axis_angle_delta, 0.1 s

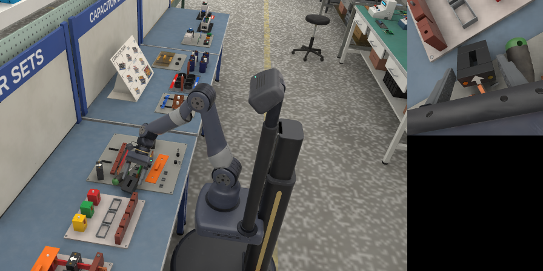R 471 64 845, 17 65 -74, 96 -27 -1, 70. Base. Camera 87 1188 1945, 6 -81 -58, -99 -13 8

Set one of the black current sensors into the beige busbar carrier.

position: -0.1 0.0 -0.6; rotation: -0.77 -0.33 -0.54 0.1
base: 0.0 0.0 0.0
